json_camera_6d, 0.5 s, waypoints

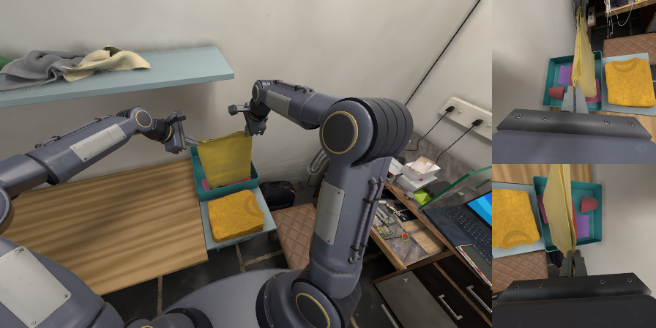R 4 -124 714, -25 36 90, -27 -92 29, 3. L -192 -80 671, 46 15 88, 27 92 -30, 2. Base. Camera 1570, 0 -68 -73
{"right": {"position": [0.004, -0.124, 0.714], "rotation": [-0.930, 0.167, -0.328, -0.268, -0.918, 0.293], "gripper": 0.003}, "left": {"position": [-0.192, -0.080, 0.671], "rotation": [0.847, -0.370, -0.381, 0.267, 0.917, -0.295], "gripper": 0.002}, "base": [0.000, 0.000, 0.000]}

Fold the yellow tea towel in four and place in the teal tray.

{"right": {"position": [-0.003, -0.128, 0.746], "rotation": [-0.926, 0.176, -0.335, -0.255, -0.944, 0.211], "gripper": 0.006}, "left": {"position": [-0.200, -0.084, 0.704], "rotation": [0.866, -0.322, -0.382, 0.258, 0.943, -0.209], "gripper": 0.002}, "base": [0.000, 0.000, 0.000]}
